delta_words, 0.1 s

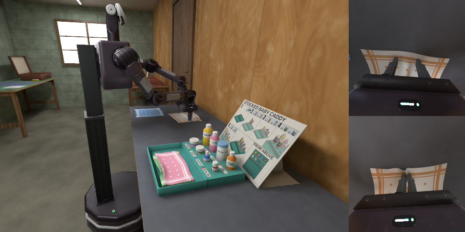R 133 480 1353, 0 100 0, -96 0 -30, 5. L 72 472 1542, 0 100 0, 95 0 31, 49. Base. Camera 493, 0 32 95, 100 -1 0

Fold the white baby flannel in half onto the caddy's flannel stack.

R down 3 near 1 tipaway 0 open 3 L right 0 B500500500
